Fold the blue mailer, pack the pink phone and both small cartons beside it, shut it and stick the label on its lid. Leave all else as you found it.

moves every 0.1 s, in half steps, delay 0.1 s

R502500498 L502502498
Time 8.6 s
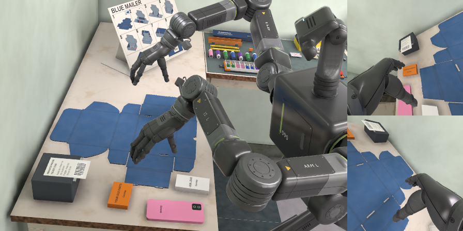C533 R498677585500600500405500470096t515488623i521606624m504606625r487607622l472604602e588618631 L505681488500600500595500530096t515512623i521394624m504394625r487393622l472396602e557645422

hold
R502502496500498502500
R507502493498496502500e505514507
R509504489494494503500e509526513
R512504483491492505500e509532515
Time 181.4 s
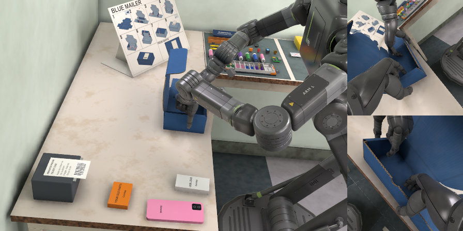C533 R546709602509600502404509473063t515508624i521586625m504585625r488586622l472588609e600663680 L534702562501600498495498400031t515484624i516420625m507455567r490459560l478460555e581651483

Li500489500m499500507r500500502l500500502
Ri500493500 Li500496500m499500505r500500502
Rm498507501 L500504500500500500500i500501500m500499506r500500502
L508486499503496508500m500499506r500500502l501500501
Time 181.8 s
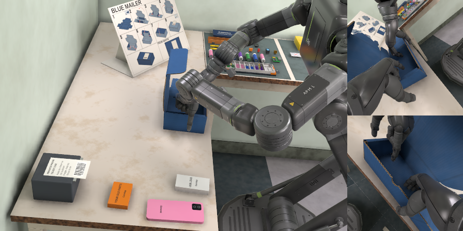C533 R546709602509600502404509472063t515508624i521586626m504585625r488586622l472588609e600663680 L534701562500600498495498400057t515502624i515403626m506458571r490459564l478460558e581651483

Rm498508502 L516466500506492517500m500498506
Rm498509502 L522448500510490523500m500499501
Rt500499500 L523446506512488525500m500500498l500501501
Rm498509502 L520466526512482525500m500500497
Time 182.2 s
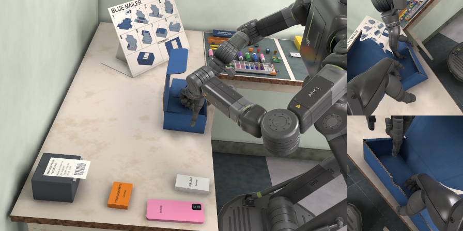C533 R546709602509600502404509472063t515508624i521586625m504585625r488586622l472588609e600663680 L537694562489599502500502400057t515502624i515404626m506456578r490459566l479460559e586649476

L515490550510478523500
Rm498510502 L512502563510474521500m500500499
L510506565510474521500
Ri500492501 L503518553507474511500
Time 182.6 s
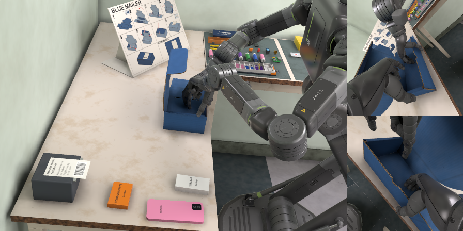C533 R546709602509600502404509472063t515507624i521587625m504585625r488586622l472588609e600663680 L540689571471596506514511402057t515502624i515404626m506456575r490460566l478461560e589652475

L492534535503476494500
Rm498510502 L484552523500476482500e492526537
L478562516499476474500
Ri500492500 L477556510497478468500
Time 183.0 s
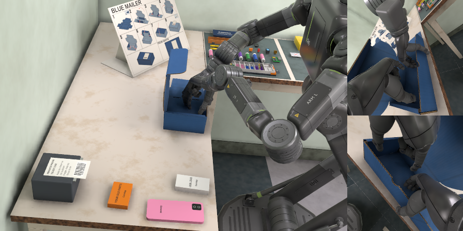C533 R546709602509600502404509472064t515507624i521586626m504586625r488586622l472588609e600663680 L540695579471596504532513406057t515502624i515404626m506456575r490460566l478461560e589661483

Ri500492500 L477546508497480466500
Rt500501500 L479536508497484472500
L483534506498488476500
Rm500505502 L490534503499492486500
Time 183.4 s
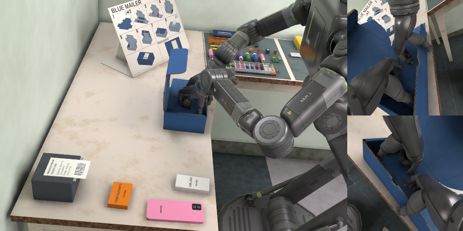C533 R546709602509600502404509473065t515507624i522586626m503589625r488586622l472588609e600663680 L536705581494600499548502412057t515502624i515404626m506456575r490460566l478461560e585663491

R513534509m500504502 L494536499499496494500
R515516514 L498536500
R515494516m500503502 L498536500
R509472515i499501499m500498502 L500538498
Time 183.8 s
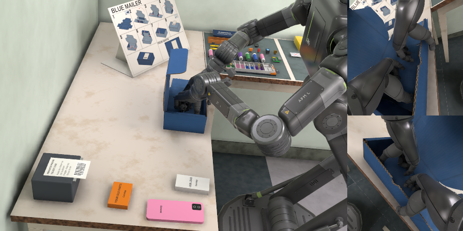C533 R547708603510599503404510473064t515508624i521581626m504593625r488586622l472588609e600663680 L535710582500600500551500414056t515502624i515406626m506456575r490460566l478461560e585664493

R505448511500500498500i500506500m500495501 Li499496499
R507436507497500512500i500507500m500494499 Li499495499
R511432507491500525500m500495498 Li499494499
R513436515491496529500e526480545 Lt500497501i499493499
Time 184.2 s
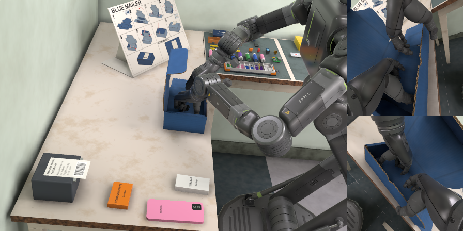C533 R549699605509600503404509473064t515508624i521584626m504590627r488586622l472588609e599660683 L535710582500600502551502414057t515504624i515408626m506456575r490460566l478461560e585664493

R511446531491492527500e534470558 Li499492499
R504458563492482519500 L503538494t500496501i499491499
R501470593493470513500
R497480608493466511500
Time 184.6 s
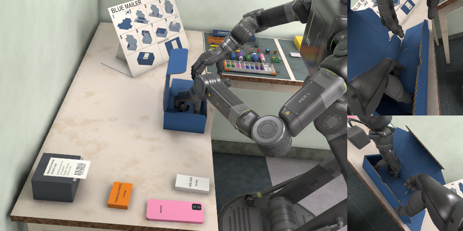C533 R551686612489599496406489467063t515508624i521586626m504586625r488586622l472588609e608653695 L535710582500600501551501414059t515504624i515404626m506456575r490460566l478461560e585665494

R495488610493466509500 Lt500492501i501505501m500500499r500500499l500500499
R485502611493470507500 Lt500484502i501515502m500500497r500500497l501499498
R477512606493474507500 Lt501475501i502525502l501500497
R477516590495480506500 Lt501473501i502527502m500500497r500500497l501499497
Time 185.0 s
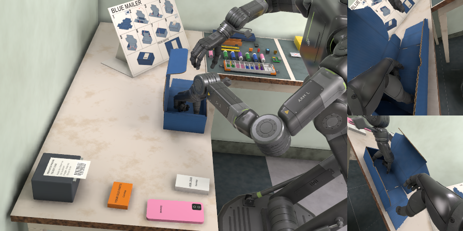C533 R550683635484598489418480446063t515508624i521586626m504586625r488586622l472588609e628635713 L535710582500600500551500414061t515504624i514401625m506456573r490460565l479461559e585664494

R479514570497484506500 Lm500500497r500500497
R486510537498490504500 Lt501477500i502522501m500500497r500500497l501500498
Lt501483500i502517500m500500497r500500497l500500498
R498504498 Lt501491500i501511500m500500497r500500497l500500498
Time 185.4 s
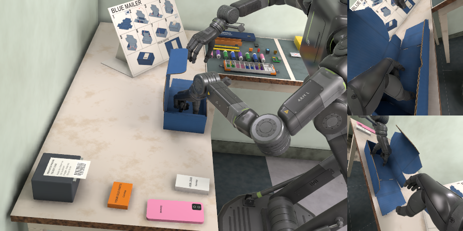C533 R546685651481597484426475437063t515508624i521586626m504586625r488586622l472588609e634628716 L534710583500600500551500414047t514495625i514409627m506456569r490460561l479460556e584664494

Lt501498500i501505500m500500497l500500498
Lt501501500i501501500m500500497r500499497l500499498
Lt501504500i501499500m500500497
R498504498 Lt501505500i501498500m500500499r499498500
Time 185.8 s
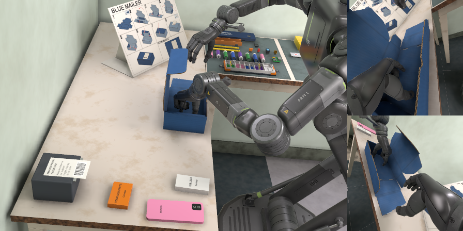C533 R546685651481597484426475437063t515508624i521586626m504586625r488586622l472588609e635628716 L534710583500600500551500414043t514492625i515411626m506456566r490460558l479460553e584664494

R500504496 Lt500506500i500497500m500500502r499499502l500500501
Lt500507500i500496500m500500504r500500503l500500502
Lt500508500i500495500m500500504r500501503l500501503
Lm500500504r500501503l501501503
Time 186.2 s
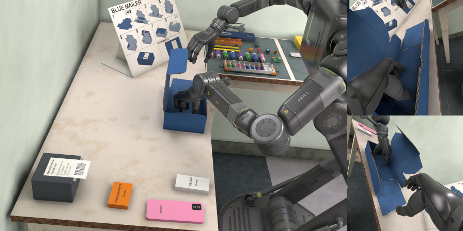C533 R547685650481597484426475437063t515508624i521586626m504586625r488586622l472588609e635628716 L534710583500600500551500414043t514492625i515411626m506456567r490458559l478459553e584664494

Lr500501503
Rt505502501i500504500 Lm500500502l501500502
Rt529517499i501519497m500511501r500504500l500501500 Lm500500502
Rt551542487i503531491m500528501r499516499l497508497 Lr500500501
